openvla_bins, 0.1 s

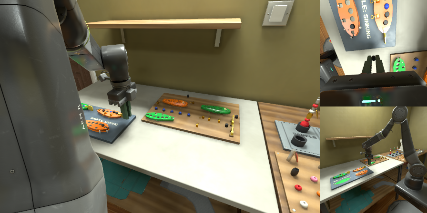R -130 33 615, 4 85 53, 41 -50 76, 11. Base. Camera 421, -3 -85 -53

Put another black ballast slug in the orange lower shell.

106 129 129 128 126 128 18 128 128 128
